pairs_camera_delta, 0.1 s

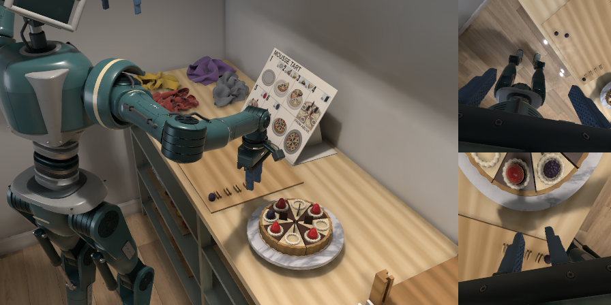R 71 85 1274, 1 83 56, -53 48 -70, 32. L -332 -449 1368, 0 82 57, 90 24 -36, 110. Base. Camera 928, 0 -82 -57

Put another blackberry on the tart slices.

R: position x=-28 y=-28 z=+38 rotation rx=+0.0 ry=+4.1 rz=+2.8 | L: position x=+0 y=+0 z=+0 | base forward=+0 left=+0 turn_left=+0.0
